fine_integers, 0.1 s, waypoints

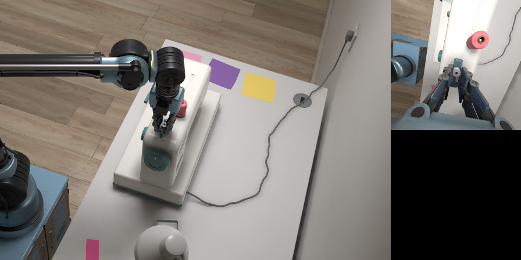R 683 191 1074, 0 8 -100, 100 1 0, 19. Camera 917 -823 2343, -9 63 -77, 95 29 13
68339,19124,107352,-21702,-21885,-937,1904

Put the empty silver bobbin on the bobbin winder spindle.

68327,19099,105903,-21700,-21885,-905,0
